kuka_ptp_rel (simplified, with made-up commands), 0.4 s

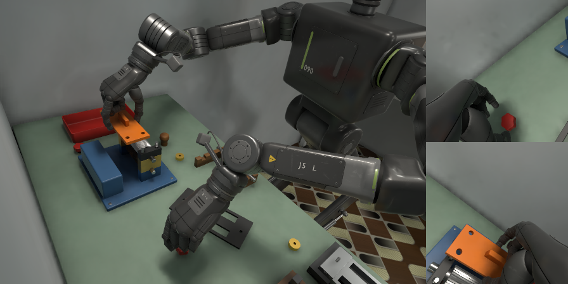R joints 72 24 -57 86 43 -81 39, 614 -95 164, 0 0 -100, 98 17 0, 34, tips 15 12 124, 16 79 125, 6 43 64, -10 41 57, -22 41 51. L joints 86 42 -101 98 43 -64 82, 566 194 53, 1 0 -100, -98 -18 -1, 28, tips 15 -17 124, 15 -77 125, 6 -43 74, -10 -40 66, -21 -39 60. Torso joints 255. Base. Camera 725 467 544, -45 -66 -60, -87 47 14

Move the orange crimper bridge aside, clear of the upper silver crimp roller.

R: PTP_REL {A1 0.30, A2 -7.14, A3 -0.84, A4 -17.75, A5 -1.54, A6 9.74, A7 -6.68}
R: GRIP(19.1)
R: SET_thumb({thumb_x 0.9, thumb_y 1.0, thumb_z -0.7})
R: SET_middle({middle_x 0.0, middle_y 1.0, middle_z -0.6})
R: SET_ring({ring_x 0.1, ring_y 0.9, ring_z -0.9})
R: SET_little({little_x -0.4, little_y 1.1, little_z -1.2})
L: PTP_REL {A1 0.03, A2 0.06, A3 0.00, A4 0.18, A5 -0.06, A6 -0.10, A7 0.09}
L: GRIP(28.2)
